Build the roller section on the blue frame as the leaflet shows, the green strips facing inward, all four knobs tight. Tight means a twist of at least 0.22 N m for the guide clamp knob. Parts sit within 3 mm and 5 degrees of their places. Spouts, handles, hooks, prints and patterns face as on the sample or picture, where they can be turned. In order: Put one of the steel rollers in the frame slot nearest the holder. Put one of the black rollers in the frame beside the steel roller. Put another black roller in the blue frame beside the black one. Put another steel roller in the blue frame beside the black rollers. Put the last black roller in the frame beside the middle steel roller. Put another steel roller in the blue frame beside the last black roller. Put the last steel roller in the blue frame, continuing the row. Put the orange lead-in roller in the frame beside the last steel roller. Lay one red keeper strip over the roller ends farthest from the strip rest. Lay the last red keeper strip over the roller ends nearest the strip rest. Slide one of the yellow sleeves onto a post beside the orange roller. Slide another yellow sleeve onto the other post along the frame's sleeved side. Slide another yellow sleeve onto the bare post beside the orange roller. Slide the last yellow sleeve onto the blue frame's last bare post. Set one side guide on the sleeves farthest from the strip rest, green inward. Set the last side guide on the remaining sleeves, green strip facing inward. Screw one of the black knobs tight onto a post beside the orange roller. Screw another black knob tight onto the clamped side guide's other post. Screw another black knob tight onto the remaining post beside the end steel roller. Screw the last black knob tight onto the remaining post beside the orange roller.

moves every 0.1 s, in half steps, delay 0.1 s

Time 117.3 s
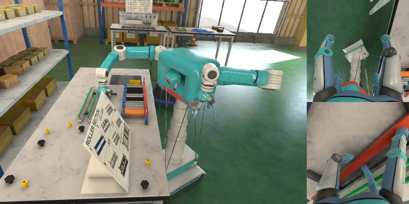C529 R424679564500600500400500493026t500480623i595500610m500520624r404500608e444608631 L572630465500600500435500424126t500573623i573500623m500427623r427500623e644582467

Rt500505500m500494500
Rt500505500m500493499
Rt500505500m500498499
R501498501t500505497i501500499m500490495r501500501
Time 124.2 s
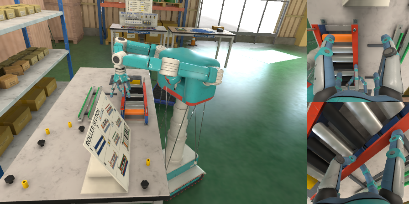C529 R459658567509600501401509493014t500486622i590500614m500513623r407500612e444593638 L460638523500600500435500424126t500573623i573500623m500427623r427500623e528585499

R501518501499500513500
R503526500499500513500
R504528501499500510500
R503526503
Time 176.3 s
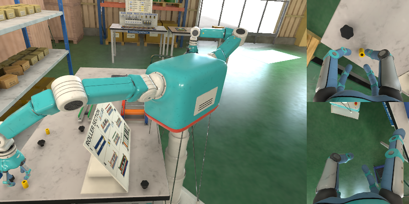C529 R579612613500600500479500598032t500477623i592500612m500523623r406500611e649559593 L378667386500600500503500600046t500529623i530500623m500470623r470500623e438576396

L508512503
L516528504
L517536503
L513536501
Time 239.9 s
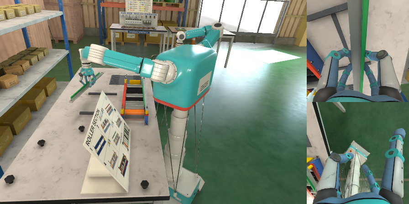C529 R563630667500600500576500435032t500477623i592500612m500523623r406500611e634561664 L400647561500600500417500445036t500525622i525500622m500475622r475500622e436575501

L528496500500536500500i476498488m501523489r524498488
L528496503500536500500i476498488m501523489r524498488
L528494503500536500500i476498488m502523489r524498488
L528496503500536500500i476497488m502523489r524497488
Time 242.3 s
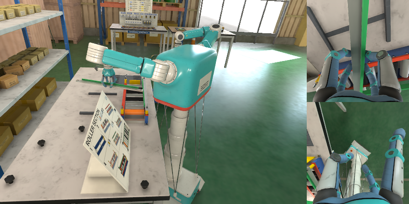C529 R558631664500600500576501435032t500477623i592500612m500523623r406500611e629565669 L434647564500600500449500586036t500525622i525500622m500475622r475500622e436572495

R406504444499502499500e374566561 L528496503501536499500i476496488m502523489r524496488
R406504444e367560546 L527494501501534499500i476496488m502523489r524496488
R406506444500500500500e364554529 L528496500500534500500i476496488m502523489r524496488
R405506443e367540515 L528496500500536500500i476496488m502523489r524496488
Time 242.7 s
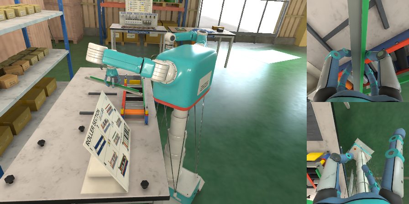C529 R540632655500600500576500434032t500477623i592500612m500523623r406500611e604579682 L439647564500600500471500596036t500525622i525500622m500475622r475500622e436572495

R405506443e370534501 L530494501500536500500i476496488m503523489r524496488
R405506443 L528496500500536500500i476496488m503523489r524496488
R406504444 L528496500500536500500i475496488m503523489r524496488
R406504444 L530496501500536500500i475496488m503523489r524496488
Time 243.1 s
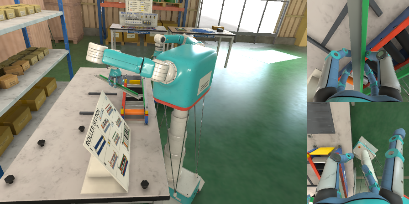C529 R517634642500600500576500434032t500477623i592500612m500523623r406500611e576587683 L446647564500600500500500600036t500525622i525500622m500475622r475500622e436572496

R406504444 L530494501500536500500i475496488m503523489r524496488e503492511
R406506444 L530494501500536500500i476496488m503523489r524496488
R406504447 L530494501500536500500i476496488m503523489r524496488
R408504445 L528496500500536500500i475496488m503523489r524496488
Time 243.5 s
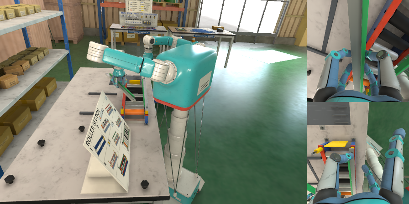C529 R496635630500600500576500435032t500477623i592500612m500523623r406500611e552590674 L452647565500600500527500596036t500525622i525500622m500475622r475500622e436571498

R406504444 L528496500500536500500t500484493i475496488m503523489r524496488
R406506444 L528496500500534500500i475496488m503523489r524495488
R411504448 L530496501500532500500i476495488m503523489r524495488
R418504452 L530496501501530501500i475495488m503523489r524495488
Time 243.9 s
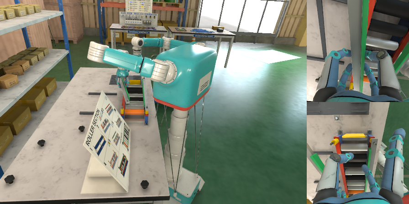C529 R476637618500600500576500435032t500477623i592500612m500523623r406500611e534591660 L457647565500600500552500586036t500525622i525500622m500475622r475500622e437571500

R435502461 L538500501501522501500i475495488m503523489r524495488
R453500471 L542504503500512500500i476495488m503523489r524495488
R476498485 L530504501i476495488m503524489r524495488
L511498500i476495488m503523489r524495488
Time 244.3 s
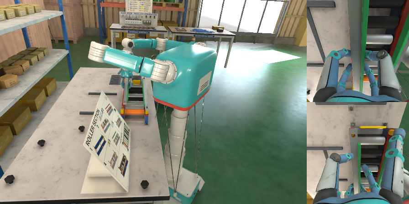C529 R461638610500600500576500435032t500477623i592500612m500523623r406500611e523590646 L465648566500600500565500576036t500525622i525500622m500475622r475500622e437572504

Li475495488m503523489r524495488
Li475495488m503523489r524495488
R503498500 L499496499i476495488m503523489r524495488
L487500496i476495488m503523489r524495488
L475504494i476495488m503523489r524495488
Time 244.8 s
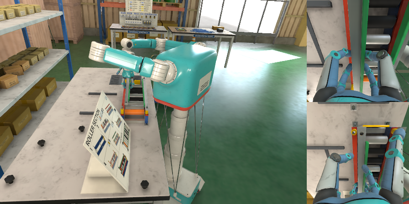C529 R460638609500600500576500435032t500477623i592500612m500523623r406500611e522590645 L466648566500600500565500576036t500525622i525500622m500475622r475500622e437572504

L473506496499502499500i475495488m503523489r524495488
L479508496i475495488m503523489r524495488
L490508496499500501500i476495488m503524489r524495488
L499506499i476495488m503524489r524495488
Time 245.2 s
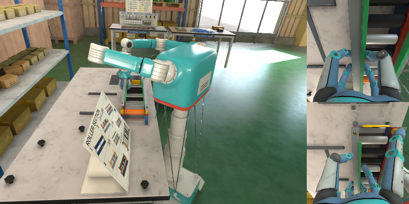C529 R460638609500600500576500435032t500477623i592500612m500523623r406500611e522590645 L461651565501600499566500575036t500525622i525500622m500475622r475500622e436574502

L503504500i476495488m503523489r524495488
L503504500i475495488m503523489r523495488
L501504499i475495488m503523489r523495488
L501504499i476495488m503523489r523495488
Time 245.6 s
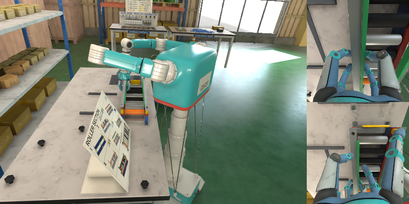C529 R460638609500600500576500435032t500477623i592500612m500523623r406500611e522590645 L460653565500600499566501576036t500525622i525500622m500475622r475500622e436575502

L501502499i476495488m503523488r523495488
L503500500i476495488m503523488r523495488
Li476495488m503524488r523495488
Li475495488m503522490r523494489
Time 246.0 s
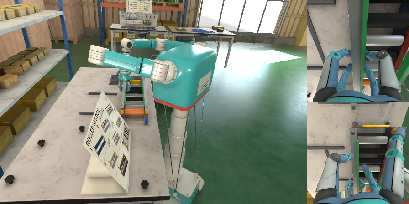C529 R460638609500600500576500435032t500477623i592500612m500523623r406500611e522590645 L460654565500600499566501576036t500525622i525500622m500475622r475500622e436576503

L503496497t500485493i475495488m503522490r523494489
Li476494488m503522490r523494489
Li476494488m503523489r523494489
L503498500500500506500i475494488m503523489r523494489
L506500500500500511500i475494488m503523489r523494489
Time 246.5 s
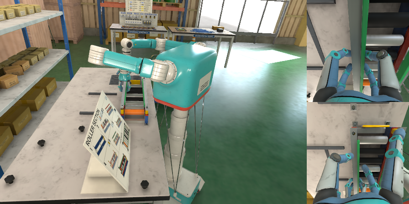C529 R460638609500600500576500435032t500477623i592500612m500523623r406500611e522590645 L460654565500600499566501575036t500525622i525500622m500475622r475500622e436576503

L506502500i475494488m504523490r523494489
L504504499i476494489m504523489r523494489
L504510499i477494489m504523489r523494489e501502507
L504514499i477494489m504524489r523494489
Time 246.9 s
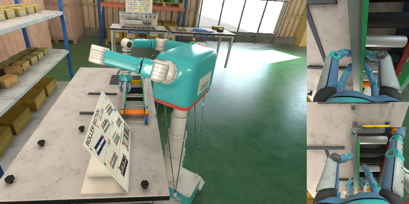C529 R460638609500600500576500435032t500477623i592500612m500523623r406500611e522590645 L460656565495600499565504576036t500525622i525500622m500475622r475500622e436576504

Li477494489m504523490r523494489
L504500499i477494489m504522490r523494489
Li476494489m504523489r523494489
Li476494489m504524489r523494489
L504500499t500489495i482496492m502518492r518495492
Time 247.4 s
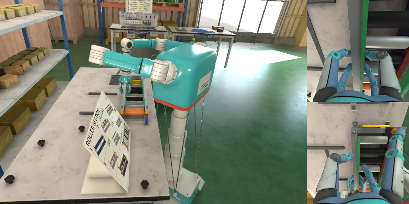C529 R460638609500600500576500435032t500477623i592500612m500523623r406500611e522590645 L460658565495600499565504576036t500525622i525500622m500475622r475500622e436577505

Lt500496499i493498498m501507498r506498498
Lt500501500i501500500m500499500r499500500
Lt500502500i502500500m500498500r498500500
Lt500503500i503500500m500497500r497500500
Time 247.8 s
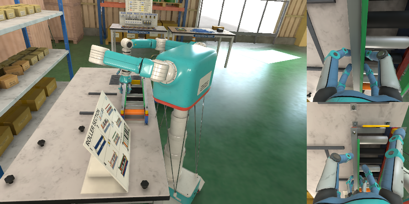C529 R460638609500600500576500435032t500477623i592500612m500523623r406500611e522590645 L461658565495600499565504576040t500526622i527500623m500473623r474500623e436577505

Lt500504500i503500500m500497500r496500500
Lt500507500i506500500m500494500r492500500
Li506500500m500493500r494500500
Lm500495500
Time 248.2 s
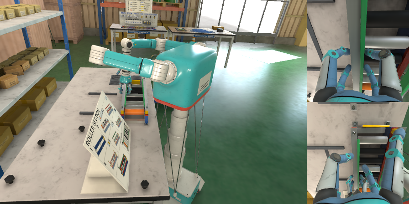C529 R460638609500600500576500435032t500477623i592500612m500523623r406500611e522590645 L461658565495600499565504575050t500532622i532500623m500468623r468500623e436577505

L500496500i502500500m500498500
hold
Lt500500501
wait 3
L501472499
L501444499
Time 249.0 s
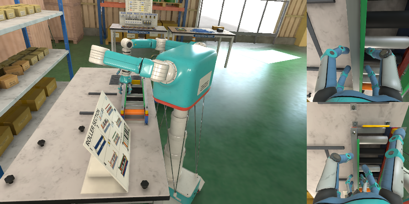C529 R460638609500600500576500435032t500477623i592500612m500523623r406500611e522590645 L461658565495600499565504575056t500534623i535500623m500465623r466500623e436577505

L499420493500498500500
L496410484500494500500
L489414469501482499500
L481424453501474496500
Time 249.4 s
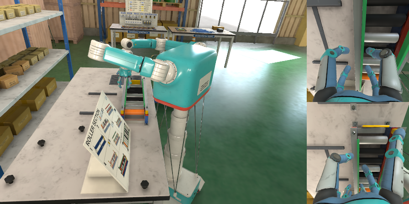C529 R460638609500600500576500435032t500477623i592500612m500523623r406500611e522590645 L460646564495600499565504576056t500534623i535500623m500465623r466500623e437569500

L477436444501468496500
L474446441501466496500e512470425
L476454445500468497500
L477458449500472497500
